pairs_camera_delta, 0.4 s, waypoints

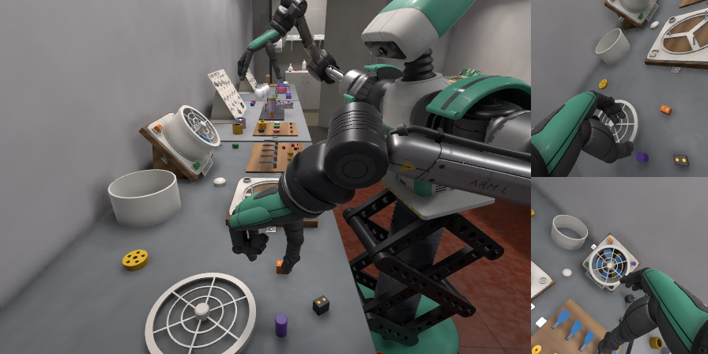R -16 -322 854, 1 90 43, -99 6 -9, 96, tips 15 -12 123, 21 106 124, 4 106 125, -13 107 122, -28 104 102. L 6 115 387, 2 90 44, 81 25 -53, 39, tips 16 -19 125, 23 -74 126, 6 -73 126, -10 -40 66, -21 -39 60. Camera 1237, -1 -90 -43

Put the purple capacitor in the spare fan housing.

R: position x=+0 y=+0 z=+0 | L: position x=+15 y=+50 z=-13 rotation rx=+0.2 ry=+6.7 rz=+3.3 grip=-13 thumb thumb_x=-1 thumb_y=-7 thumb_z=+0 index index_x=+0 index_y=+8 index_z=+0 middle middle_x=+0 middle_y=+6 middle_z=+0 ring ring_x=+0 ring_y=+0 ring_z=+0 little little_x=+0 little_y=+0 little_z=+0
